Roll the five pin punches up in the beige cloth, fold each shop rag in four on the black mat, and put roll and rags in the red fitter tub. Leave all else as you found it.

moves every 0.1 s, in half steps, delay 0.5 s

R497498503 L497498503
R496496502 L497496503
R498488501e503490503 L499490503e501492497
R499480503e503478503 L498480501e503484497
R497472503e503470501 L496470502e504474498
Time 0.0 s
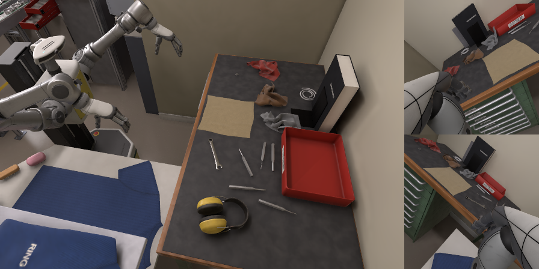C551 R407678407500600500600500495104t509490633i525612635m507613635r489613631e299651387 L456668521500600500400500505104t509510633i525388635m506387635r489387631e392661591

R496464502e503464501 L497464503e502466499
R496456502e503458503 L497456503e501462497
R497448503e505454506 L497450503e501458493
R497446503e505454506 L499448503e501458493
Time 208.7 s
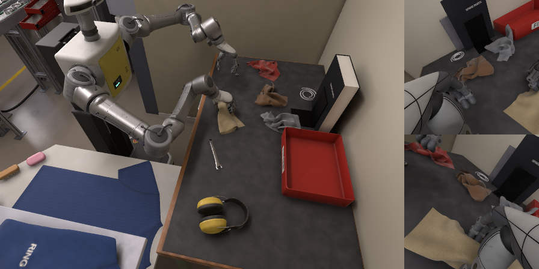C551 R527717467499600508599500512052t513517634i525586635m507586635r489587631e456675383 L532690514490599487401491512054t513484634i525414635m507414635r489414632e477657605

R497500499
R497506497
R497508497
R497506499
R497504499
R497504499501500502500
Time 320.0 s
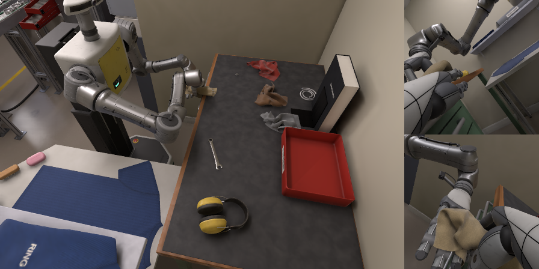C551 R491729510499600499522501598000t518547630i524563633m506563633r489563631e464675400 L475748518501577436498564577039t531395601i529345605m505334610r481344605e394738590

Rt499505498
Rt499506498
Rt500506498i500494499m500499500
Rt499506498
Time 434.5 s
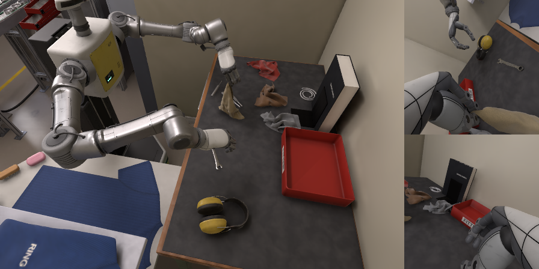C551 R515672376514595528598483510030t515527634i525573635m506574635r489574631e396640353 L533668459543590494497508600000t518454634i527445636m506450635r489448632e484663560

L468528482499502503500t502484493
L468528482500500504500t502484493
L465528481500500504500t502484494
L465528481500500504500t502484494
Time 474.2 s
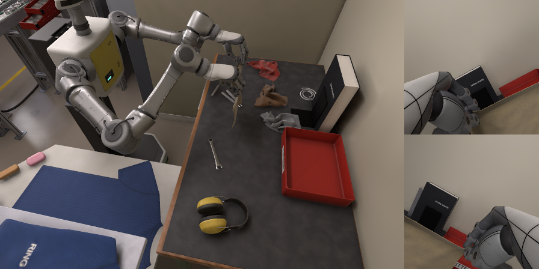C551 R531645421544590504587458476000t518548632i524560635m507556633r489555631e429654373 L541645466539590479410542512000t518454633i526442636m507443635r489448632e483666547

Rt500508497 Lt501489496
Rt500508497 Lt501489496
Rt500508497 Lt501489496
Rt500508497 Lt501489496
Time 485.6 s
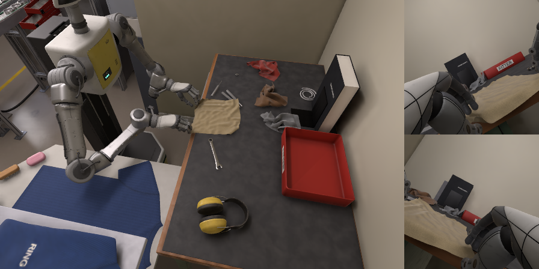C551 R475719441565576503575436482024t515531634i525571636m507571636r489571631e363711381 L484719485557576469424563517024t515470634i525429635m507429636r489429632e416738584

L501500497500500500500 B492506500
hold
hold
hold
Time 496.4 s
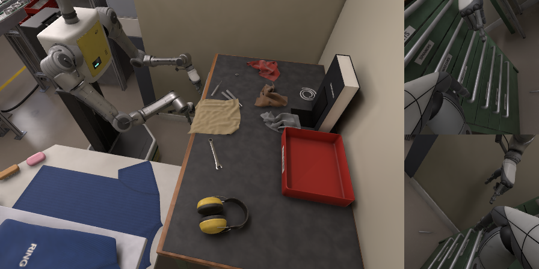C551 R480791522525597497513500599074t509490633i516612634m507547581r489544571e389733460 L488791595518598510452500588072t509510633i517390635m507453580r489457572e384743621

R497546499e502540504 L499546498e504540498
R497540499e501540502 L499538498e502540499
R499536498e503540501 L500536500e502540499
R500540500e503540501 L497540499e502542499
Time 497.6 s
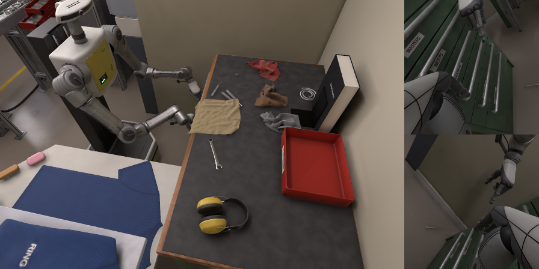C551 R480819522525597497513500599074t509490633i516612634m507547581r489544571e390760460 L489819595518598510452500588072t509510633i517390635m507453580r489457572e384770621

R499536498e503540501 L500536500e502540499
R499540498e503540501 L498540501e502542499
R500540500e503540501 L499540498e502542499
R497540499e503542501 L499538498e502542499
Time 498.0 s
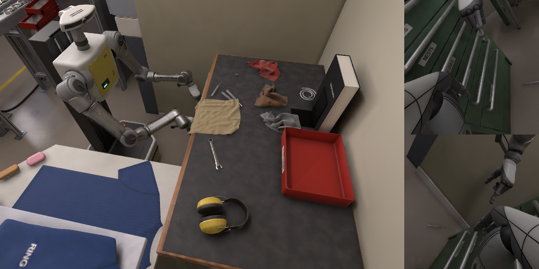C551 R480828522525597497513500599074t509490633i516612634m507547581r489544571e390769460 L488828595518598510452500588072t509510633i517390635m507453580r489457572e384779621

R497542499e501542502 L500540500e502542499
R499540498e501542502 L498540501e502542499
R500540500e503540501 L497540499e502542499
R498540501e503540501 L499538498e502542499
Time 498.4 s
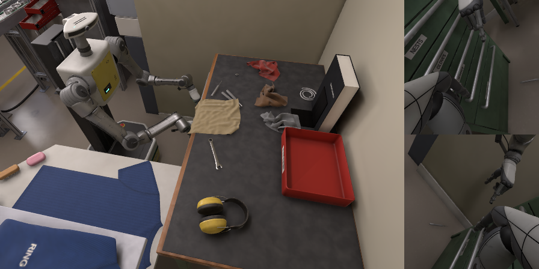C551 R480837522525597497513500599074t509490633i516612634m507547581r489544571e390778460 L488837595518598510452500588072t509510633i517390635m507453580r489457572e384788621

R497540499e501540502 L499540498e502542499
R499538498e501540502 L500538500e502540499
R500536500e503538501 L498536501e502540499
R498538501e503540501 L497538499e502540499
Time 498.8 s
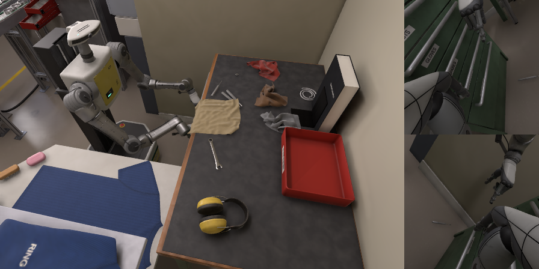C551 R480846522525597497513500599074t509490633i516612634m507547581r489544571e390787460 L488847595518598510452500588072t509510633i517390635m507453580r489457572e384797621

R497540499e501540502 L499540498e502540499
R499538498e500540500 L500536500e502540499
R500538500e503540501 L500538500e502540499
R500538500e503540501 L497540499e502542499
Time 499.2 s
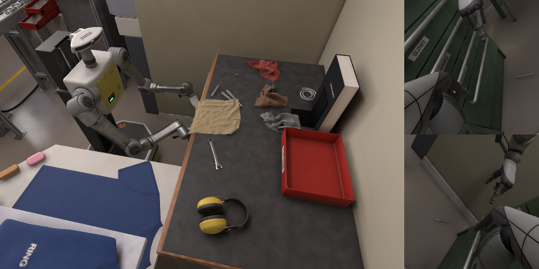C551 R480855522525597497513500599074t509490633i516612634m507547581r489544571e390796460 L489855595518598510452500588072t509510633i517390635m507453580r489457572e384806621

R498540501e501540502 L499540498e502542499
R497540499e500540500 L500538500e502540499
R499538498e500540500 L500536500e502540499
R499538498e503540501 L498538501e500540500
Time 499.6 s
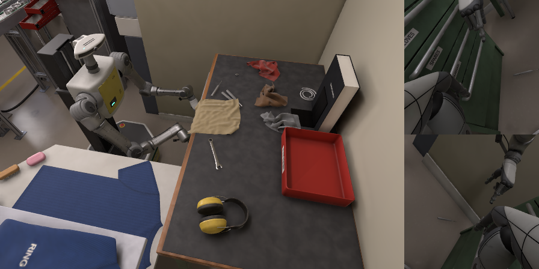C551 R480864522525597497513500599074t509490633i516612634m507547581r489544571e390805460 L489864595518598510452500588072t509510633i517390635m507453580r489457572e384815621

R500540500e503540501 L499538498e500540500
R500540500e501540502 L499540498e502542499
R498536501e500540500 L500536500e502542499
R497532499e501540497 L498530501e501540502
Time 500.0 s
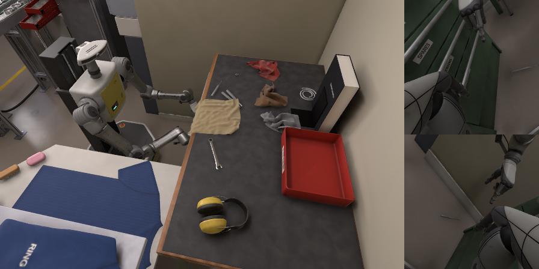C551 R480873522525597497513500599074t509490633i516612634m507547581r489544571e390814460 L489873595518598510452500588072t509510633i517390635m507453580r489457572e384824621

R499526498e501538497 L500524500e501538502
R500518500e502528499 L499518498e502528499
R500510500e501514502 L499512498e502516499
R499506498 L498506501
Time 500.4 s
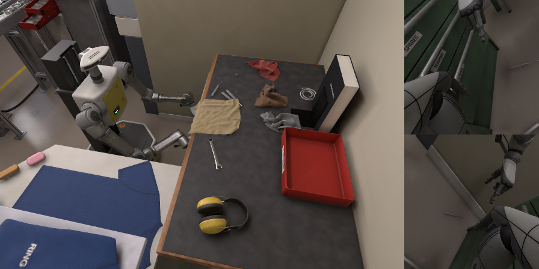C551 R480882522525597497513500599074t509490633i516612634m507547581r489544571e390823460 L488882595518598510452500588072t509510633i517390635m507453580r489457572e384833621

hold
R498500501
hold
hold
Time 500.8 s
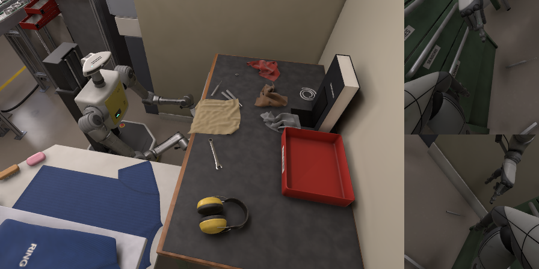C551 R480886522525597497513500599074t509490633i516612634m507547581r489544571e390829460 L489887594518598510452500588072t509510633i517390635m507453580r489457572e384839621

hold
R499502498 L499502498
R499512498e502512499 L499512498e501514497
R500524500e502528499 L500524500e502528499
R500536500e502540499 L500534500e502540499
R500544500e501542502 L500542500e502542499
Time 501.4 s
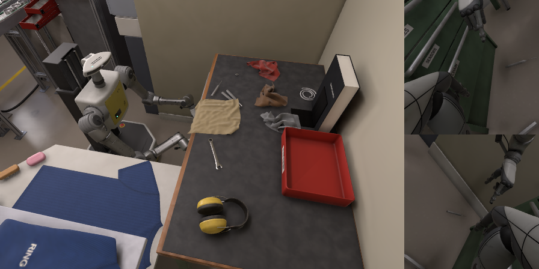C551 R480887522525597497513500599074t509490633i516612634m507547581r489544571e390829460 L488887595518598510452500588072t509510633i517390635m507453580r489457572e384839621

R497552499e500542504 L499552498e499542498
R498546501e499540503 L500546500e499540498
R500540500e501540502 L500538500e500540500
R500538500e501540502 L500536500e500542500
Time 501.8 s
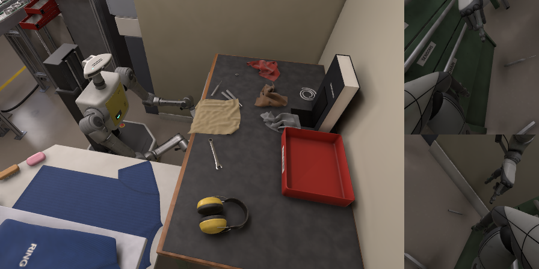C551 R480892522525597497513500599074t509490633i516612634m507547581r489544571e390835460 L488892595518598510452500588072t509510633i517390635m507453580r489457572e384845621

R500540500e500542500 L500540500e500542500
R500540500e500542500 L499540498e500542500
R499542498e500542500 L499542498e499542498
R499540498e500542500 L498540501e499542498
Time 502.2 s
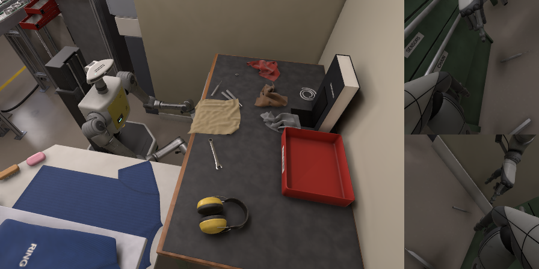C551 R480904522525597497513500599074t509490633i516612634m507547581r489544571e390844460 L488904595518598510452500588072t509510633i517390635m507453580r489457572e384854621

R500538500e500542500 L498538501e500542500
R500538500e501542502 L500538500e500542500
R500540500e500542500 L500540500e502542499
R498540501e500542500 L500538500e502542499
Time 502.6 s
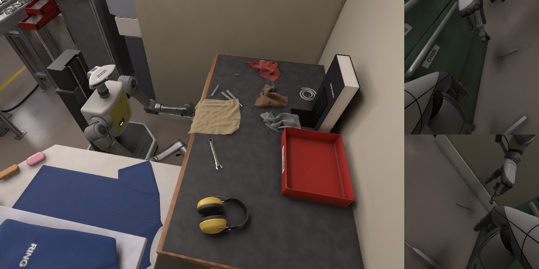C551 R480912522525597497513500599074t509490633i516612634m507547581r489544571e390853460 L488912594518598510452500588072t509510633i517390635m507453580r489457572e384863621

R500534500e502540499 L500534500e500542500
R500524500e501536497 L500524500e501538502
R500510500e501520497 L500510500
hold
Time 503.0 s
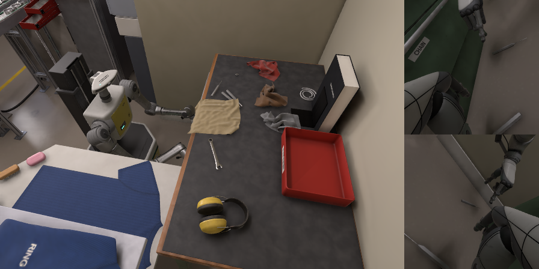C551 R480923522525597497513500599074t509490633i516612634m507547581r489544571e390862460 L488923595518598510452500588072t509510633i517390635m507453580r489457572e384872621

hold
hold
hold
R498502501t500503501i500499500 L499502498t500497501i499500500
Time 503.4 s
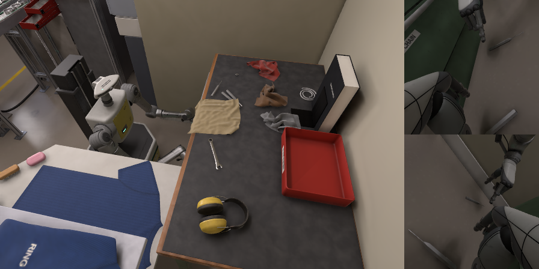C551 R480927522525597497513500599074t509490633i516612634m507547581r489544571e390870460 L488927595518598510452500588072t509510633i517390635m507453580r489457572e384880621

R498506501t501506501i500496501e507494492 L500506500t501494501i499504501
R500510500501500502500t502509501i500493501e512490488 L500510500498500501500t502490501i500507501
R501512497t502510500i500493500e512490492 L500510500t502489500i500510500
R498514501501500502500t502510500i500494499e509494500 L500512500499500503500t501491500i500510500
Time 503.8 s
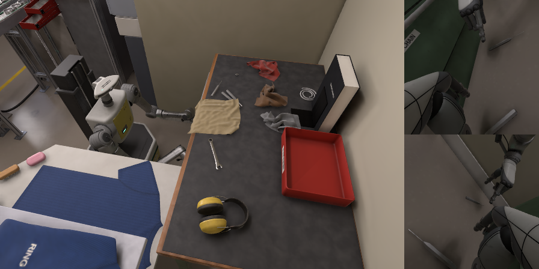C551 R480927522525597497513500599074t509490633i516612634m507547581r489544571e390869460 L488927595518598510452500588072t509510633i517390635m507453580r489457572e384879621

R500514500501500502500t502509499e507496506 L500514500499500503500t502491498i500509498
R498514501502498504500t502510495i500495499e506498508 L500514500t502491495i500509496
R498514501t503510492i500493496e506498508 L500512500498500501500t502490492i500510492
R500512500499500503500t503510489i500490493e506498508 L498514501t503490490i500510490
